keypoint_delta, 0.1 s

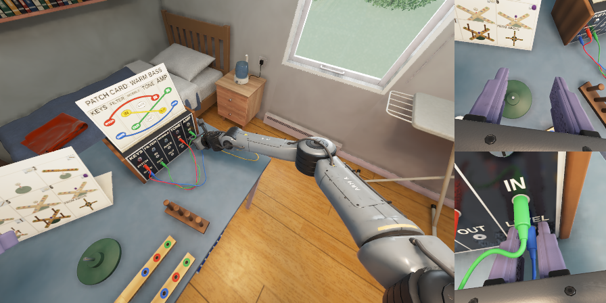R -171 631 538, -63 57 53, 65 0 76, 20. L -432 333 28, -24 77 60, 93 0 38, 50. Base. Camera 688, 0 81 59, 100 0 0

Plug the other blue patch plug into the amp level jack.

R515494494500500500500500500 L500500500 B500500500
